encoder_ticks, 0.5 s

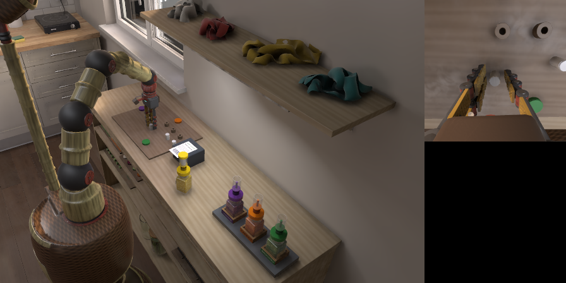R joints -34 19 28 80 0 53 34, 546 348 44, 0 0 -100, -1 -100 0, 36. Torso joints 126. Base. Camera -174 -1080 1112, 50 63 -60, 79 -61 2
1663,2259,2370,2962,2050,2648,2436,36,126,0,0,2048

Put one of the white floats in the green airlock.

1663,2257,2369,2961,2050,2650,2436,19,126,0,0,2048
